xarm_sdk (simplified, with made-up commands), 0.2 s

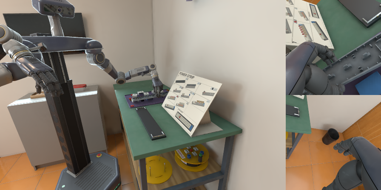R 322 -260 313, 0 0 -100, 98 17 0, 96, tips 15 -12 123, 21 106 124, 4 106 125, -13 107 122, -28 104 102. L 419 493 66, 2 0 -100, -70 71 -1, 50, tips 15 -14 124, 24 -79 125, 7 -79 125, -10 -40 60, -21 -40 54. Base. Camera 911 -516 454, -50 80 -33, 86 51 -6
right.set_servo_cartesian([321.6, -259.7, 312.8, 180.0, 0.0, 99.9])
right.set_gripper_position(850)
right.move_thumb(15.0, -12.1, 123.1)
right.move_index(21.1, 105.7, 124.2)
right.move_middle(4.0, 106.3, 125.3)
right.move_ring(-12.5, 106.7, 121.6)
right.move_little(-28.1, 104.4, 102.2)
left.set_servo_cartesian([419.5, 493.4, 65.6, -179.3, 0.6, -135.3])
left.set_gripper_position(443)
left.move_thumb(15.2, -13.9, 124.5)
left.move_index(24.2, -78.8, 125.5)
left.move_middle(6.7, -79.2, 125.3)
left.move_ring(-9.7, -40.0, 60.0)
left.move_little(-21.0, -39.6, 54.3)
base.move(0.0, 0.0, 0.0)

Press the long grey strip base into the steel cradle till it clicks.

right.set_servo_cartesian([321.7, -259.8, 312.8, 180.0, -0.1, 99.9])
right.move_thumb(14.9, -12.0, 123.1)
left.set_servo_cartesian([408.9, 489.6, 88.3, -179.5, 0.3, -138.5])
left.set_gripper_position(312)
left.move_thumb(17.2, -43.9, 117.4)
left.move_index(22.7, -63.4, 122.6)
left.move_middle(6.1, -63.6, 121.3)
left.move_ring(-9.8, -40.5, 58.2)
left.move_little(-20.8, -39.6, 53.2)
base.move(0.2, -0.2, 0.0)
